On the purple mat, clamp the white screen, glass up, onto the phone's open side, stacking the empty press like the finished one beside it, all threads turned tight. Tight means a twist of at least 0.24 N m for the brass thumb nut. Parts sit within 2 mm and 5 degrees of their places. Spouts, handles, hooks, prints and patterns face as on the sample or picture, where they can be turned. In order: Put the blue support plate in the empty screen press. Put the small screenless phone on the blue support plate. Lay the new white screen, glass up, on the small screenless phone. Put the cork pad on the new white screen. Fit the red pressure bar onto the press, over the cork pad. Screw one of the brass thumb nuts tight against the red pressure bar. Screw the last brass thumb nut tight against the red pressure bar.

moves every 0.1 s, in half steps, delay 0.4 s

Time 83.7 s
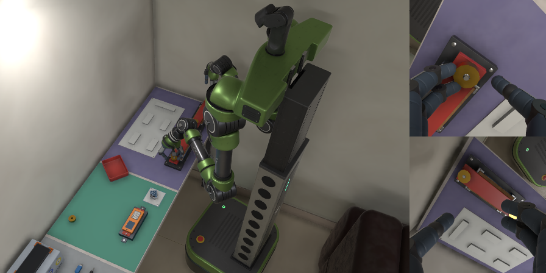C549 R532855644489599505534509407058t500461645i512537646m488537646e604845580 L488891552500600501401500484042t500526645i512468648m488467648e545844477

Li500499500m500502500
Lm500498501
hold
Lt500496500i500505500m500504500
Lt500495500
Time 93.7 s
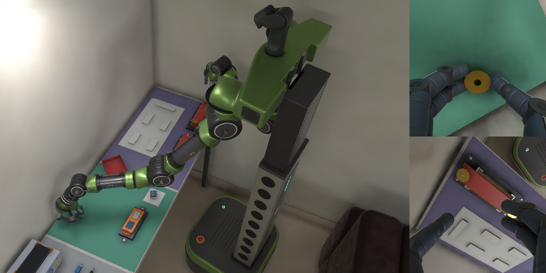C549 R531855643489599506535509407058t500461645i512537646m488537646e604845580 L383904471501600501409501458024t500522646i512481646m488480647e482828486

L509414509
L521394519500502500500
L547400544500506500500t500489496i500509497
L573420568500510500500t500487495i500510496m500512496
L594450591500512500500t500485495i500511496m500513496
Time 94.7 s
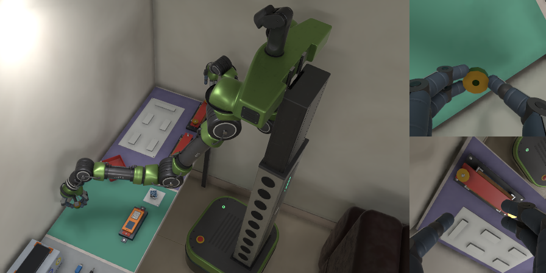C549 R531855643489599506535509407058t500461645i512537646m488537646e604845580 L392885480500600500407500462022t500519645i512481646m488479647e494835490

L609500608502514500500
L609498608502514500500
L608498606502514500500
L608498606500514500500
L608500606500514500500
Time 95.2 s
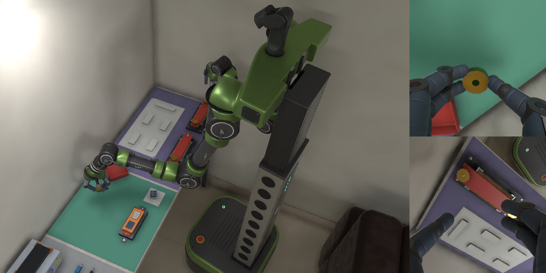C549 R531855643489599506535509407058t500461645i512537646m488537646e604845580 L412883501500600500404500471022t500519645i512481646m488479646e513842495

L608500606500516500500
L608498606502516500500
L608498606502514498500
L608498606502514498500
L608500606502514498500
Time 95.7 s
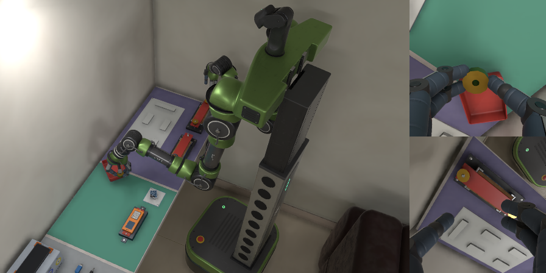C549 R531855643489599506535509407058t500461645i512537646m488537646e604845580 L433883522500600500402500480022t500519645i512481646m488479646e529845495

L606500606502514500500
L608500606502514500500
L608498606500514500500
L608498606500514500500
L606498606500514500500
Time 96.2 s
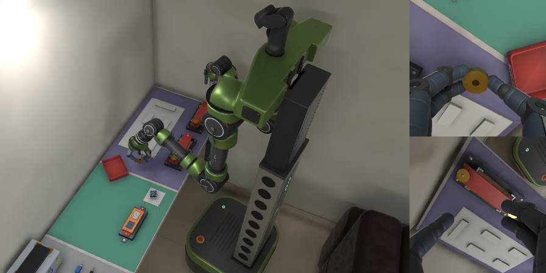C549 R531855643489599506535509407058t500461645i512537646m488537646e603845580 L455883545500600500400500491022t500519645i512481646m488479646e537846492

L606498606502514498500
L606498606502514498500
L608498606502514498500
L608498606502512500500
L606498604502510500500
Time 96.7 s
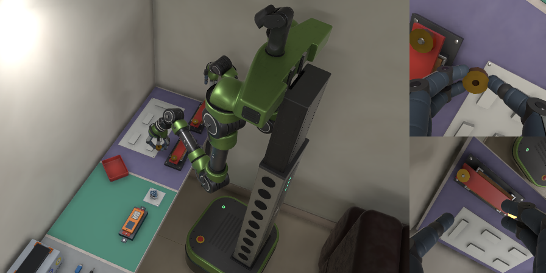C549 R531855643489599506535509407058t500461645i512537646m488537646e603845580 L474883564499600499400499500022t500519645i512481646m488479646e537846493

L599500597
L589500586
L570504567
L551508547
L530508528
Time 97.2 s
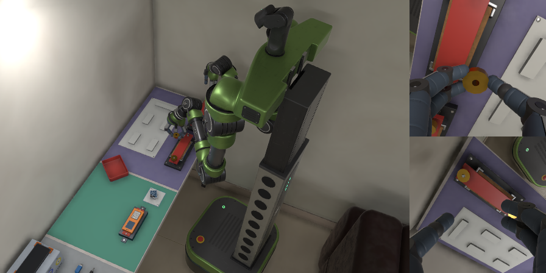C549 R531855643489599506535509407058t500461645i512537646m488537646e603845580 L494884585499600500400499508022t500519645i512481646m488479646e535845502

L516504512t500486495m500514495
hold
hold
hold
hold
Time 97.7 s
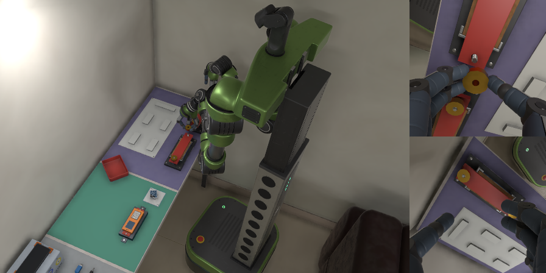C549 R531855643489599506535509407058t500461645i512537646m488537646e604845580 L507885598499600500400499510022t500519645i512481646m488479646e535844512

hold
L499500494
hold
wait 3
L501498496
L501498492500500498500
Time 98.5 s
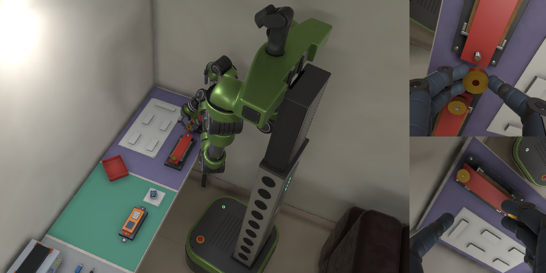C549 R531855643489599506535509407058t500461645i512537646m488537646e604845580 L508885598500600500400500510022t500519645i512481646m488479646e535844512

L500498486
L498498484499500496500
L497498482499500496500
L497500482499500496500
L497500482499500496500
L499500482
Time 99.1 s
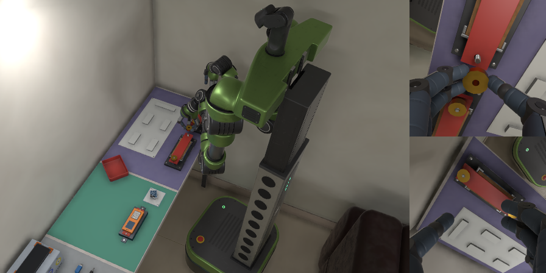C549 R531855643489599506535509407058t500461645i512537646m488537646e604845580 L508885597501600500400500510022t500519645i512481646m488479646e535844511

L500502484
L500506488
L499510492
L499512494
L499514496
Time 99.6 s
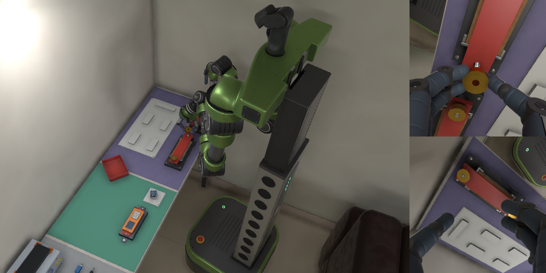C549 R531855643489599506535509407058t500461645i512537646m488537646e604845580 L507885594503600500401503510022t500519645i512481646m488479646e535844509

L500514498
L502512498
L502512498
L500512498
L500514498
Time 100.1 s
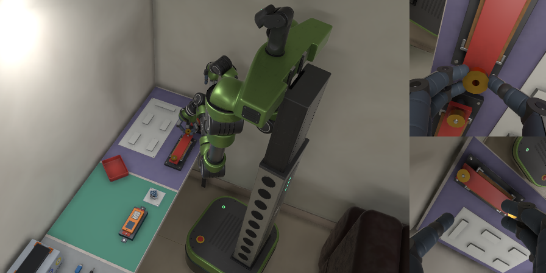C549 R531855643489599506535509407058t500461645i512537646m488537646e604845580 L507888593503600500401503510022t500519645i512481646m488479646e535844507

L500514498
L500512498
hold
hold
hold
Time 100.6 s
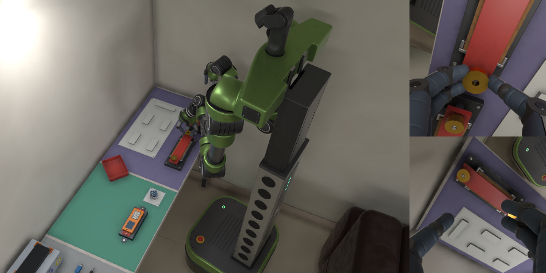C549 R531855643489599506535509407058t500461645i512537646m488537646e603845580 L507890593503600500401503510022t500519645i512481646m488479646e535844507

L500498498
hold
Lt500487496m500515495
hold
L500500498t500490497i500509497m500511496
Lt500497499i500503499m500504499
Lt500501500i500499500m500499500
Lt500502500i500498500m500498500
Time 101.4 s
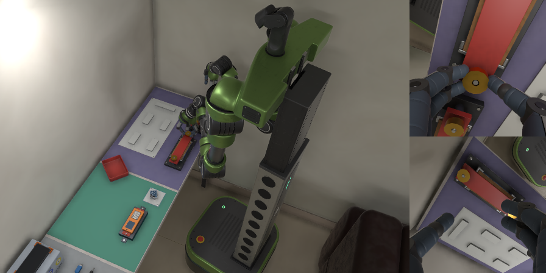C549 R531855643489599506535509407058t500461645i512537646m488537646e603845580 L507891593503600500401503510023t500520645i512480646m488478646e535844507

Lt500503500i500497500m500497500
Lt500504500i500496500m500497500
Lm500497500
hold
L504498499t500502500m500501500
L520498497501500504500t500502500i500499500m500501500
L535498501501500506500
L542498522501500506500
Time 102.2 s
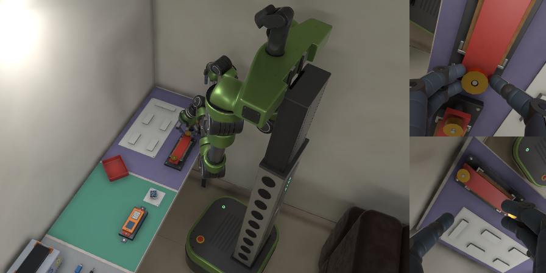C549 R531855643489599506535509407058t500461645i512537646m488537646e603845580 L507892593503600500401503510032t500524645i512476646m488474646e535844507

L533498546
L492498554
L449498540t500493499
L439498497
L454498450500500500500t500499500
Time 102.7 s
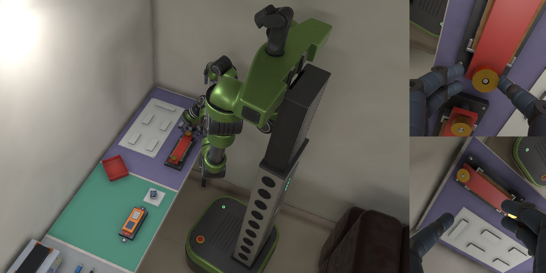C549 R531855643489599506535509407058t500461645i512537646m488537646e603845580 L511891595500600500400500509040t500532646i512475646m488475646e536844507

L471500411t500501500
L485500395
L521500420i500512498
L557502459i500507499m500510499
L560500511i500502500m500508499
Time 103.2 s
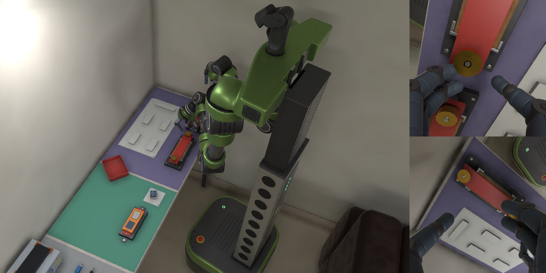C549 R532855644489599505534509407058t500461645i512537646m488537646e604845580 L504891596501600500400501509039t500526645i512465648m488474646e535844509

L543500548i500499500m500502499
L529498573m500501500
L520498580i500499500m500499500
L486500573t500493499
L448500546t500490499
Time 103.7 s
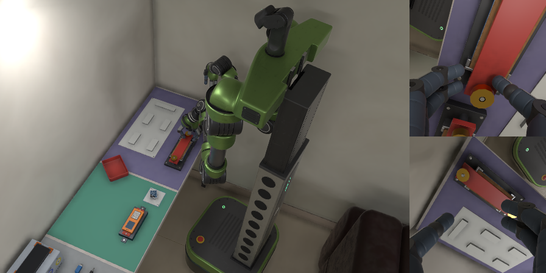C549 R531855643489599506535509407058t500461645i512537646m488537646e603845580 L510891589500600500400500509035t500527645i512475646m488475646e536845502

L439498497
L452498448t500499500
L471498411t500501500
L485500395
L521500422i500511499
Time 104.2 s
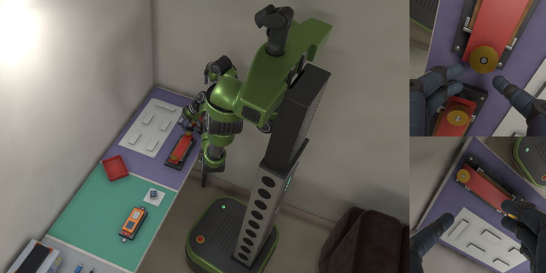C549 R532855644489599506535509407058t500461645i512537646m488537646e604845580 L508891601500600499400500509035t500526645i512474646m488474646e535843513

L557502459i500507499m500510499
L560500511i500502500m500508499
L541500549m500503500
L526498571m500501500
L520498580m500499500
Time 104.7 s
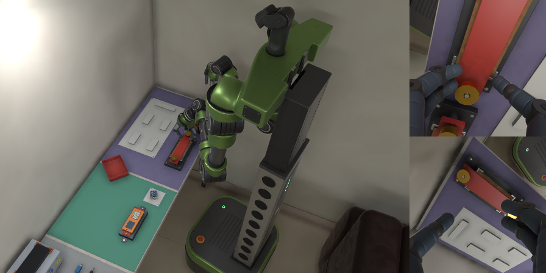C549 R532855643489599506535509407058t500461645i512537646m488537646e604845580 L505891587500600500400500509038t500527645i512474647m488471647e536845502

L486498571
L450500546t500490499
L439498497t500495499
L452498448t500499500
L471498411t500501500
